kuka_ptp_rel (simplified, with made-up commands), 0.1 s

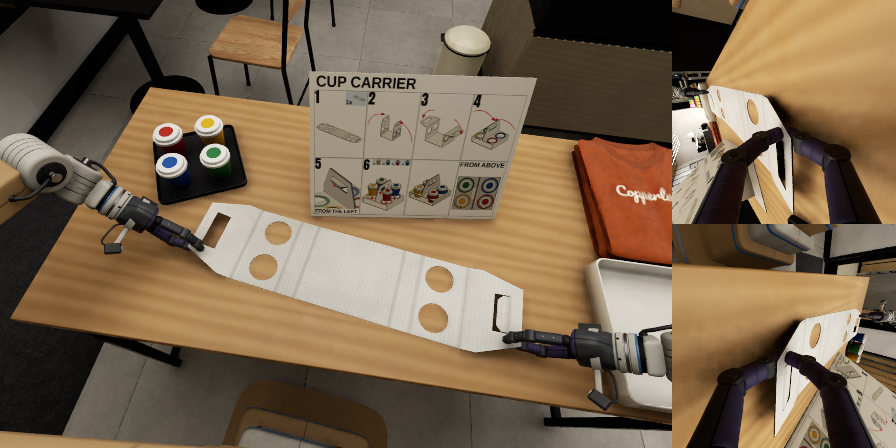R joints 105 74 -115 90 -53 49 30, 377 -346 29, 5 77 -64, 4 64 77, 0, tips 0 -7 145, 0 7 146. L joints 94 57 -99 76 -63 50 23, 420 290 28, -6 -77 -64, 5 64 -77, 0, tips 0 7 145, 0 -7 146. Torso joints 371. Base. Camera 179 -38 678, 49 8 -87, 22 -97 3

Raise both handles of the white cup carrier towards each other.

R: PTP_REL {A1 0.96, A2 0.21, A3 0.57, A4 0.65, A5 -1.05, A6 -0.08, A7 0.58}
L: PTP_REL {A1 0.78, A2 0.09, A3 0.49, A4 0.63, A5 -0.63, A6 -0.10, A7 0.75}
